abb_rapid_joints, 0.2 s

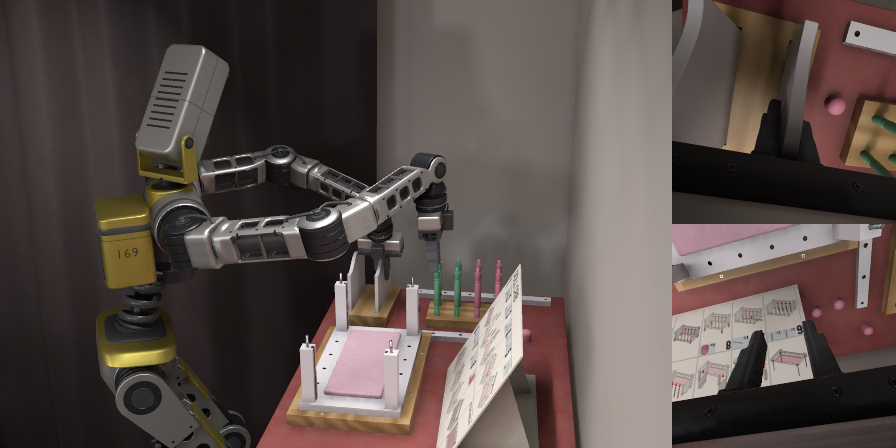R joints 101 41 -85 67 -90 102 55, 553 -300 273, 6 -3 -100, 48 88 0, 38. L joints 95 5 -114 58 94 -78 111, 569 75 100, 13 20 -97, 85 -53 0, 9. Torso joints 368. Base. Camera -122 -1878 951, 26 91 -32, 96 -29 -3
T_ROB_R: MoveAbsJ [101.0,40.8,-85.1,66.9,-90.0,102.2,54.7], vmax, fine, tool0;
T_ROB_R: g_MoveTo 37.8;
T_ROB_L: MoveAbsJ [95.3,5.0,-114.2,57.9,94.2,-77.7,110.7], vmax, fine, tool0;
T_ROB_L: g_MoveTo 8.8;
Set_torso [367.8];
Set_base [0.0,0.0,0.0];

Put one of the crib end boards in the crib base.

T_ROB_R: MoveAbsJ [101.8,41.9,-85.0,60.0,-89.3,105.1,47.1], vmax, fine, tool0;
T_ROB_L: MoveAbsJ [97.4,5.4,-112.6,59.0,94.8,-79.8,109.2], vmax, fine, tool0;
T_ROB_L: g_MoveTo 0.0;
